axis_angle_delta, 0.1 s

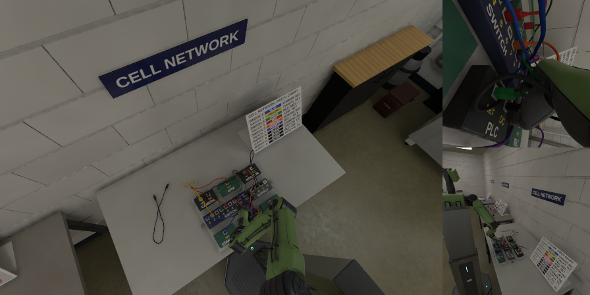R -98 -380 912, -72 18 -67, -28 -96 4, 9, tips 15 30 124, 15 64 125, 7 43 74, -10 40 66. Base. Camera 146 -369 2116, -26 -33 -91, -82 57 2

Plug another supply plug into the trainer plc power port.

position: 0.2 -0.1 0.2; rotation: -0.93 -0.33 -0.15 0.3; gripper: 0.9; thumb: 0.0 0.0 0.0; index: 0.0 -0.1 0.0; middle: -0.1 0.0 0.0; ring: 0.0 0.0 -0.1
base: 0.0 0.0 0.0
